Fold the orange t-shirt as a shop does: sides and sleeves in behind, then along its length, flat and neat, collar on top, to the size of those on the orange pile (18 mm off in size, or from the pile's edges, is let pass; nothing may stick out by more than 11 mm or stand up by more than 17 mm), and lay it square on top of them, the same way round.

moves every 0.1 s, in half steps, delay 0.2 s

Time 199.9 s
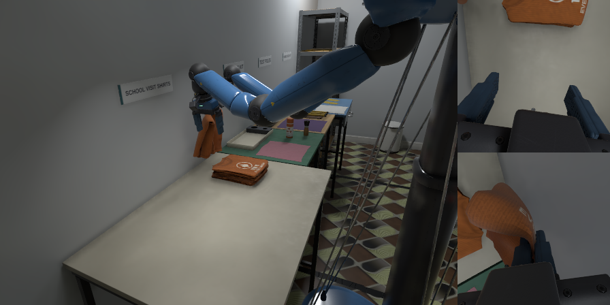C521 R470578578448582524426443535009e566561530 L477580521511599511584497446094e524544459

R502498504 L508468542496506498500
R502498502 L510470536496506498500
L508476530
L506480524498504500500
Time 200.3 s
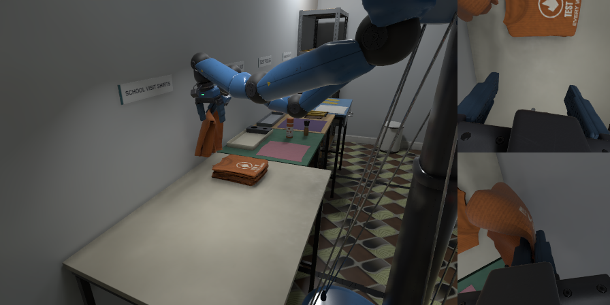C521 R470578581448582525426443535009e566561532 L479572532513599507581493442094e523529468

L504486516
L502490508500502500500
L502496504
hold
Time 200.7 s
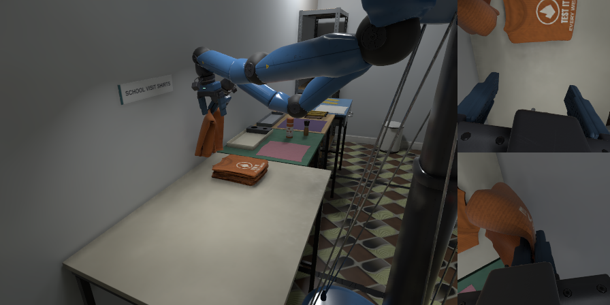C521 R471578581448582525426443536009e566561532 L480568538514599504579491439094e522515473

hold
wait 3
R500498498 L500498498
hold
R502498498
